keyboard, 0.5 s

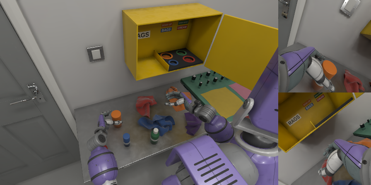R 177 623 576, -92 34 18, 20 0 98, 48, tips 15 15 124, 21 78 125, 3 79 125, -12 79 122. L -132 723 523, 61 47 64, 72 0 -69, 93, tips 15 8 124, 21 -97 127, 4 -102 125, -12 -102 122. Base. Camera 824, 1 70 71, 100 -2 0

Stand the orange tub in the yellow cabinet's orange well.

R> x1 L> d9 f17 w9
